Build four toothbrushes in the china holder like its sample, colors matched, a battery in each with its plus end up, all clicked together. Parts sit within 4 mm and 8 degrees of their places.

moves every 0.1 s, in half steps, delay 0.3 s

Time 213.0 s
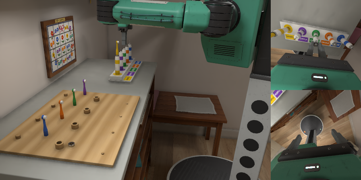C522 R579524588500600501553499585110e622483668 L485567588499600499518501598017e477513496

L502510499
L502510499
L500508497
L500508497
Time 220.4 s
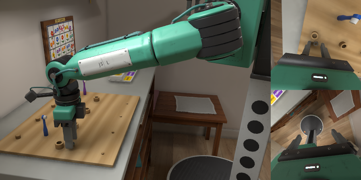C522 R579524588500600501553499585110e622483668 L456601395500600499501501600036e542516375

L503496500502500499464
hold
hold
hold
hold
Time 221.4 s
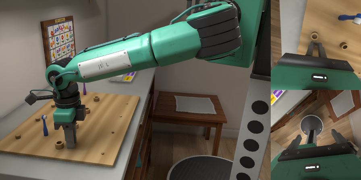C522 R579524588500600501553499585110e622483668 L456601395501600499501501600018e542516375

L520464565e503506498
L526460584e504506499
L531456598e496504501
L536458607500500500500
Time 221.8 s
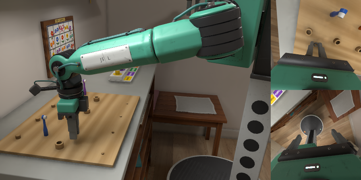C522 R579524588500600501553499585110e622483668 L458596404501600499501501600018e543516375

L538462611
L541464611
L545468610502504499500
L548472611502506499500e456506514
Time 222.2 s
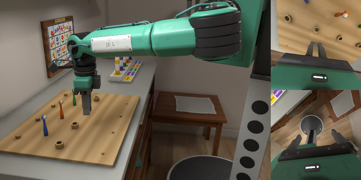C522 R579524588500600501553499585110e622483668 L465587427500600499501501600018e541516376

L551478611500506500500e449510522
L552482610500506500500
L552484610502506499500
L552488610502506499500
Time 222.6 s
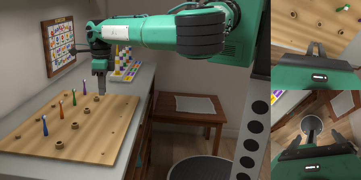C522 R579524588500600501553499585110e622483668 L475581451500600499504501600018e532517379

L554490612502508499500
L552490613500508500500
L549490613500506500500e401502579
L545490613502506499500e400498594
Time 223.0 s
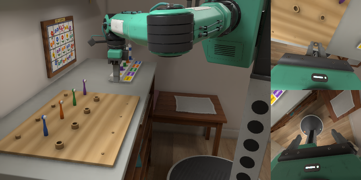C522 R579524588500600501553499585110e622483668 L486578476500600499509501600018e516518388

L539488615502508499500e404496606
L533486617501506502500e408496618
L524482618501504502500e418494626
L514478618502504499500e433494630
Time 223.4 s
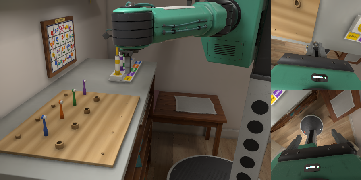C522 R579524588501600501553499585110e622483668 L495576501500600499515501599018e494518409

L501474618502504499500e445488626
L490468616
L479462614
L471462610
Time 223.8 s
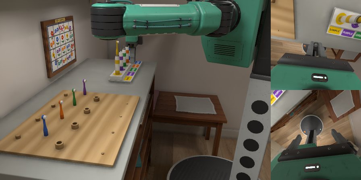C522 R579524588500600501553499585110e622483668 L498572527500600499517501598018e479516437

L463464603
L460466595
L460472581
L464482566
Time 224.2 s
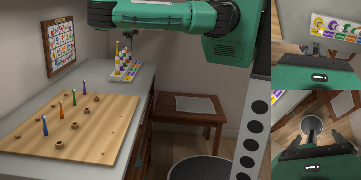C522 R579524588500600501553499585110e622483668 L492565552500600499518501598018e474512461

L471496545e501494546
L479506530
L488514514
L497518502
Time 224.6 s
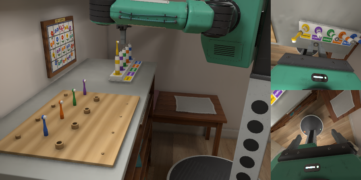C522 R579524588500600501553499585110e622483668 L484561567500600499518501598018e474510475

L500510497
hold
L502498499
hold
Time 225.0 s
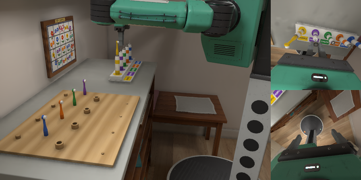C522 R579524588500600501553499585110e622482668 L482564569499600499518501598018e474512477

hold
hold
L502500496
L501500494
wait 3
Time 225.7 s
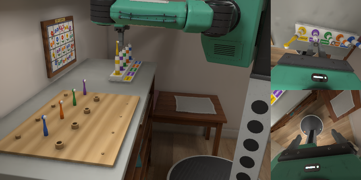C522 R579524588500600501553499585110e622482668 L482564569499600499518501598018e473512476

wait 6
L500498497
L500500497
L500506497
L502510499
L502510499
L502508499
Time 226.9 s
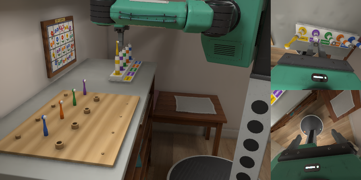C522 R579524588500600501553499585110e622482668 L482565569499600499518501598018e473512476

L502510499
L502510499
L502510499
L500510497
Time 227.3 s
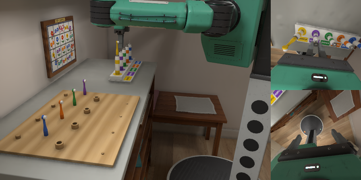C522 R579524588500600501553499585110e622482668 L482567569499600499518501598018e473513476

L500510497
L502508499
L502508499
L502510499
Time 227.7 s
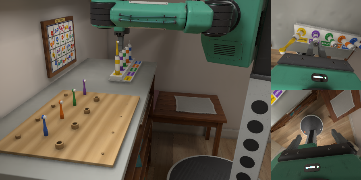C522 R579524588500600501553499585110e622482668 L482570569500600499518501598018e473515476

L502510499
L503508498
hold
hold
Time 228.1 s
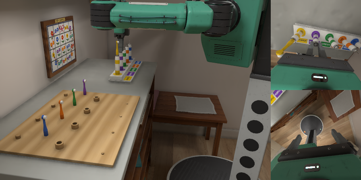C522 R579524588500600501553499585110e622482668 L482572569499600499518501598018e473516476

hold
L502498499500500500518
hold
hold
L500498497
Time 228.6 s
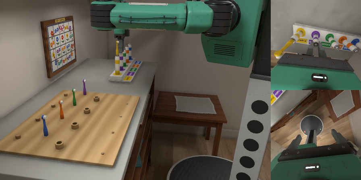C522 R579524588500600501553499585110e622482668 L482573569499600499518501598019e473516476

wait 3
L498492501
L491486501
L472488498
L451492491
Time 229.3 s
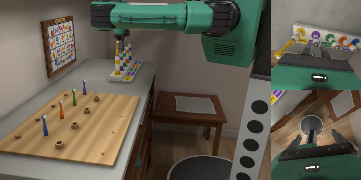C522 R579524588500600501553499585110e622482668 L482573569499600499518501598036e473516476

L435498471e499496478
L428504448e499498451
L433508420e501502430
L442510399
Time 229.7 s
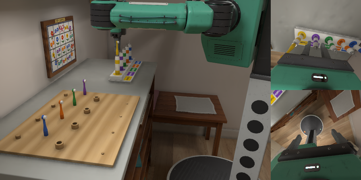C522 R579524588500600501553499585110e622483668 L474571568500600499518501598036e473515473

L454510388
L464510385500500500495
L472512382e522504398
L475512380e529500403
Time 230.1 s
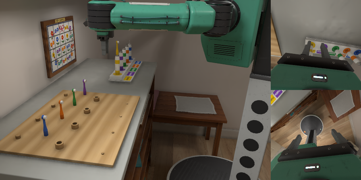C522 R579524588500600501553499585110e622483668 L459573549500600500518501598036e474516454

L476508382
L479508382
L482508380
L483506381
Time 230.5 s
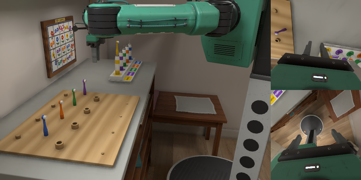C522 R579524588500600501553499585110e622483668 L453576523500600500518500598031e481517431

L483506381
L483506381
L485504380
L485504380
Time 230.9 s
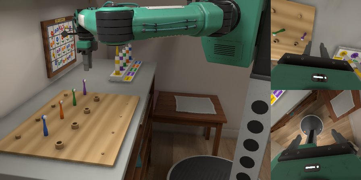C522 R579524588500600501553499585110e622483668 L448578497500600500518500598031e492518412

L485502380
L485498383
L483496381
L483496381
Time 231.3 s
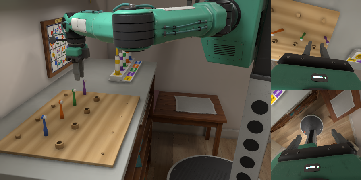C522 R579524588500600501553499585110e622483668 L444580470500600500518500598031e505518397

L483492381
L482490382
L481488385
L482488392
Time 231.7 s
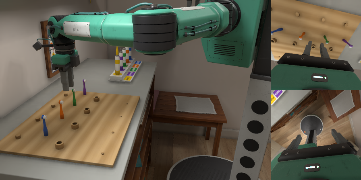C522 R579524588500600501553499585110e622483668 L440579443500600500518500598031e516517388

L482490407e513504491
L484496423e505506494
L489506444e500502497
L493514463e497500500
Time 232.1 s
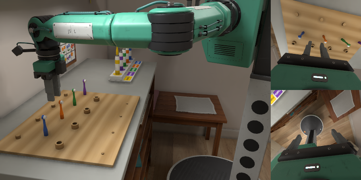C522 R579524588500600501553499585110e622483668 L435577419501600500518500598031e522517384

L497520482
L502518496
L503510500
hold
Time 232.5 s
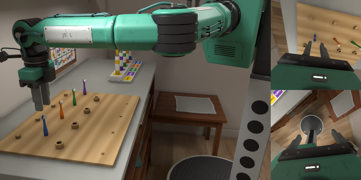C522 R579524588500600501553499585110e622483668 L433580407501600500518500598031e522517384

hold
hold
hold
hold
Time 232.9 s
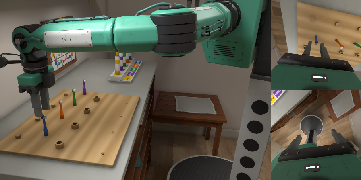C522 R579524588500600501553499585110e622483668 L433582407501600499518501598031e522517384

L505496504
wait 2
L503496500
hold
L501498502
L501508502
L503520500
L503538500
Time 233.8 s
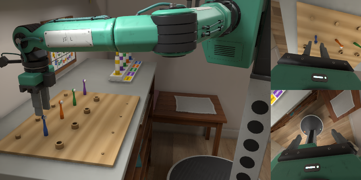C522 R579524588500600501553499585110e622483668 L433582408500600499518501598031e522517384

L503552500
L503556500
L504552502
L502536503
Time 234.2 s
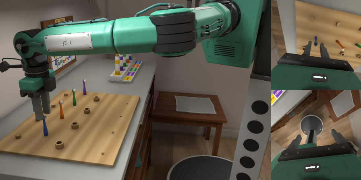C522 R579524588500600501553499585110e622483668 L433589408501600499518501598031e521517385

L503522500
L503508500
L503500500
hold
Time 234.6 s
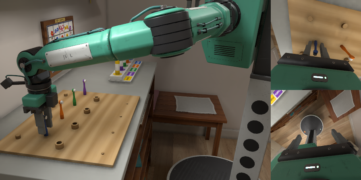C522 R579524588500600501553499585110e622483668 L433599408501600499518501598031e519518386

L503496500500500500469
hold
hold
hold
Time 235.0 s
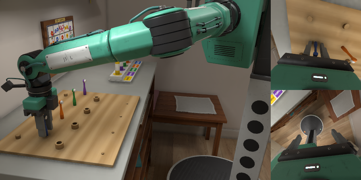C522 R579524588500600501553499585110e622483668 L433600408500600499518501598029e519518386

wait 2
L503484500
L503472500
L505468504
L509468509
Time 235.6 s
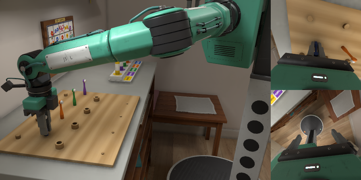C522 R579524588500600501553499585110e622483668 L433600408501600499518501598012e520518386

L520468525
L532470541
L547466562
L557460579
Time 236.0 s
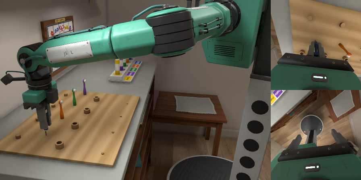C522 R579524588500600501553499585110e622483668 L434593409500600499518501598012e522517384

L564460592
L569462598
L569466603
L567470607
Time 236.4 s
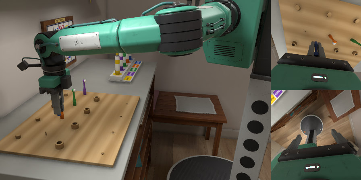C522 R579524588501600501553499585110e622483668 L444586424500600499518501598012e526516382

L566476608
L567482610
L565486611
L562488613
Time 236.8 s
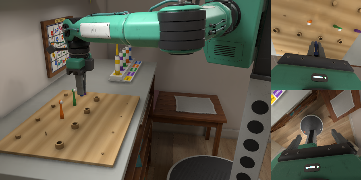C522 R579524588501600501553499585110e622483668 L458579447500600499518501598012e524516383

L559492613
L559496613e425514557
L558498614e419510569
L554498616
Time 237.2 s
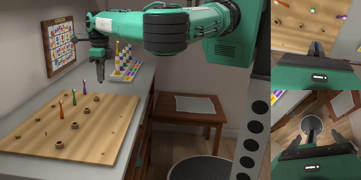C522 R579524588500600501553499585110e622483668 L472576471500600499518501598012e513519390

L552498616
L550500617
L547500616
L544498619e430508622
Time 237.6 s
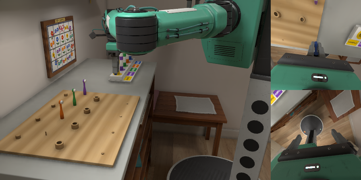C522 R579524588501600501553499585110e622483668 L483576496500600499518501598012e495521408

L539496620
L535494620
L532494623
L529492622
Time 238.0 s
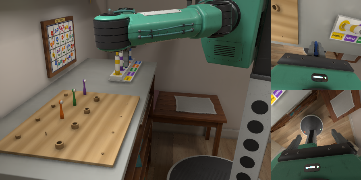C522 R579524588500600501553499585110e622483668 L493576522500600499518501598012e480524434

L522486622e483496633
L516482622e493492631
L511480621e503490626
L505476623
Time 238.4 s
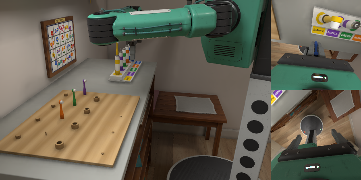C522 R579524588500600501553499585110e622483668 L499575550500600499518501598012e474525465

L499472622
L495468620
L488466617
L484464618
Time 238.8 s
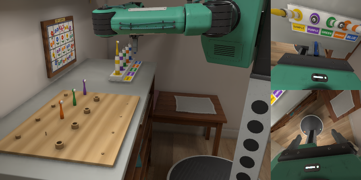C522 R579524588500600501553499585110e622483668 L501571577500600499518501598012e476522492

Re497504500 L479466614e545472603
L477468608e551470599
L476472594
L479480577
